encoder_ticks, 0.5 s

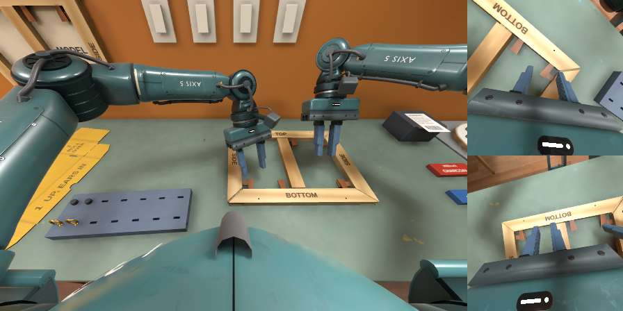R joints 110 42 -110 91 -49 109 -132, 379 -225 940, -59 -2 -80, -2 100 -1, 22. L joints 99 10 -101 84 -53 78 -86, 378 -55 876, -41 -20 -89, -45 89 1, 47. Torso joints 286. Base. Head 0 47. Camera 109 0 1214, 68 0 -73, 0 -100 0
3297,2527,797,3088,1486,3291,545,22,3171,2162,894,3004,1449,2940,1072,47,286,0,0,2048,2048,2584

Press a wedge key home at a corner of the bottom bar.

3294,2527,796,3089,1483,3288,544,22,3330,2156,768,3226,1326,2709,1671,110,288,0,0,2048,2048,2583
